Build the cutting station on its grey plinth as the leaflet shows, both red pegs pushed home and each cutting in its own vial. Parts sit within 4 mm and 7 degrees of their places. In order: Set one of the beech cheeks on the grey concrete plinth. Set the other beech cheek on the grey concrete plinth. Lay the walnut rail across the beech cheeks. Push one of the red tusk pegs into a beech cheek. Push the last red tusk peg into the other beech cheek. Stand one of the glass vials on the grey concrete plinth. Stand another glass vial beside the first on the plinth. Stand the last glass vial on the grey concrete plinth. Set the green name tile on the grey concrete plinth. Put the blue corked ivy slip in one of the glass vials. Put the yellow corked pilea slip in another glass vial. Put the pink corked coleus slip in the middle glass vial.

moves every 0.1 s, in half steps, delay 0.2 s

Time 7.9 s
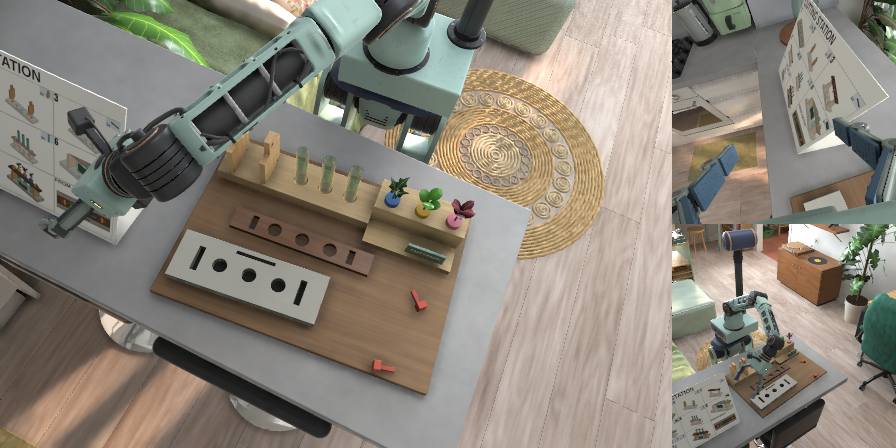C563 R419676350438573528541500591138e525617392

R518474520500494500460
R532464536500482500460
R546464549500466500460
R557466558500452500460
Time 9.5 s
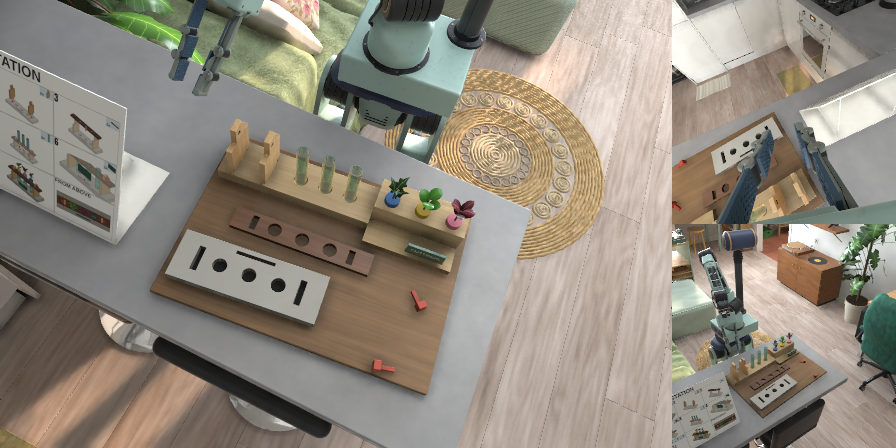C563 R462655395465573441413499550036e541588502

R542490545501482497500
R526494528501492497500
hold
hold
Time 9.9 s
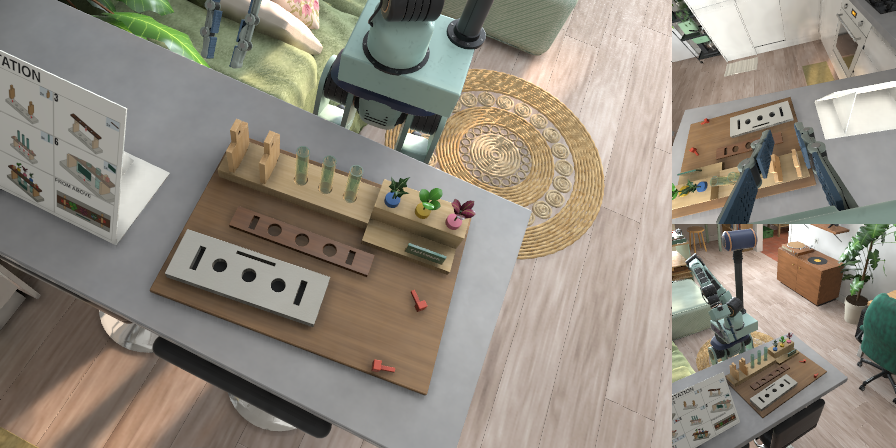C563 R471653404476574436406499534036e540598517

hold
hold
hold
R500502500
R500508500e502506499
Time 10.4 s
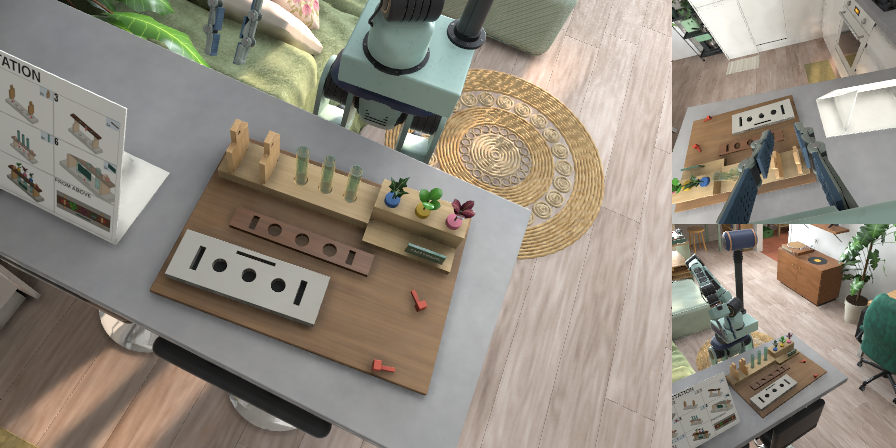C563 R472653404478574437406500533036e540599518

R500520500e502518499
R500532500e500534500
R500542500e500542500
R500552500e500544500
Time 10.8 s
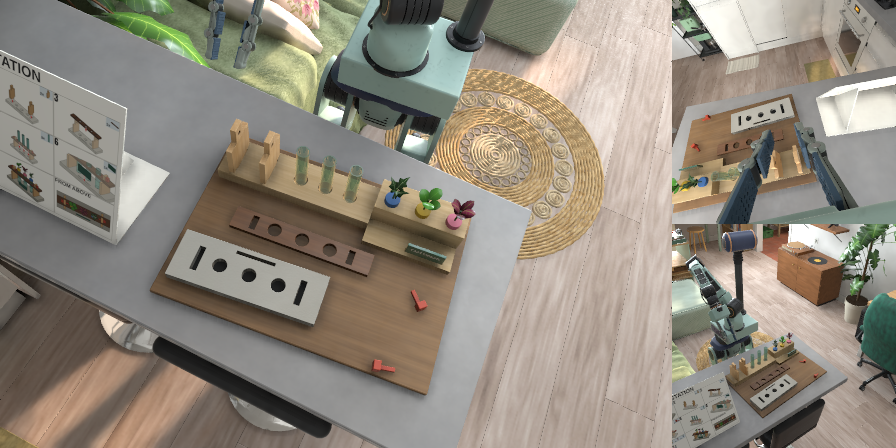C563 R472657404478574437406500533036e541603518

R500552500e500544500
R500548500e500544500
R500542500e500542500
R500540500e500540500
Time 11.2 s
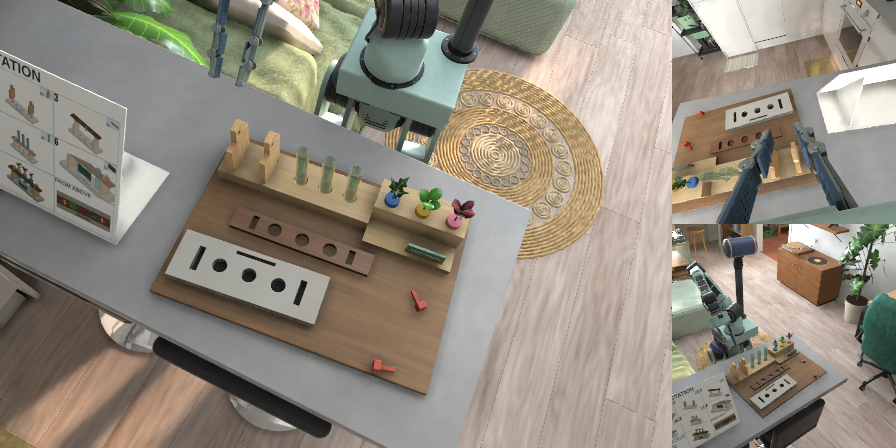C563 R472668404478574437406500533036e540612518

R500540500e500540500
R500540500e500540500
R500540500e500542500
R500542500e500542500
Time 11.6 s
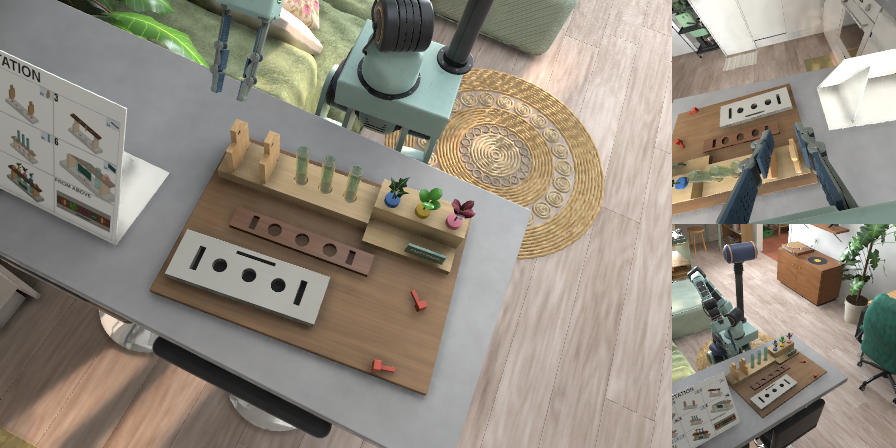C563 R471677404478574437406500533036e540621518

R500540500e500542500
R501542502e500542500
R500538500e500540500
R500528500e502538499
